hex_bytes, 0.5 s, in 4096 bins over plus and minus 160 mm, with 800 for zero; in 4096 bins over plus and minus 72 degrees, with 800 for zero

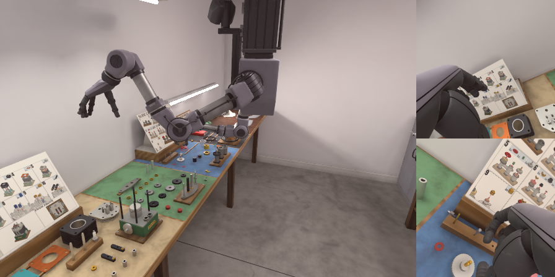R -187 669 1667, 1 100 -2, -89 1 46, 15, tips 16 26 108, 23 68 109, 5 43 74, -11 40 65, -27 38 59. L -402 248 938, 0 100 0, 99 0 -12, 96, tips 15 12 123, 26 -105 124, 5 -106 125, -16 -106 122, -40 -102 103. Base. Camera 1618, 0 35 94, 100 0 0

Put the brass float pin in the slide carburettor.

AFBB8F9747F780FCF6E917FC82780E7FF7CF81080080182180080082680080081A800800800800800800000800800800800800800800800800800800800800800800800800800
